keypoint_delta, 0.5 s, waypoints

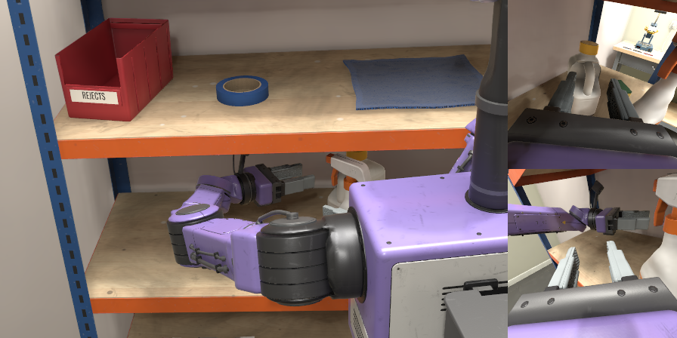R 85 765 1199, -74 5 67, 68 0 74, 45. L 63 783 1408, 92 6 39, 39 0 -92, 50. Camera 1807, -3 47 88, 100 6 0

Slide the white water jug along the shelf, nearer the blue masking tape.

R500572501 L500572500
